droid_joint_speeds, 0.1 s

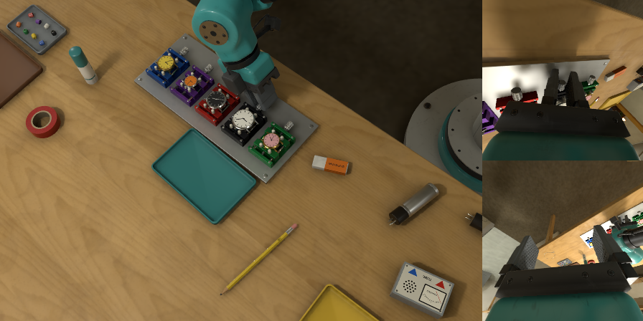R joints -8 19 98 -22 67 18, 577 -306 1120, 0 0 -100, 0 100 0, 94. L joints -24 79 48 -31 85 65, 750 -18 827, -19 36 -91, -42 81 40, 17. Camera 908 502 1699, -8 -43 -90, -93 36 -9

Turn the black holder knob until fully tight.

[0.00, -0.01, 0.01, 0.00, 0.00, 0.01, 0.00, 0.11, -0.56, 0.94, 0.35, -1.31, 0.02, 0.72]
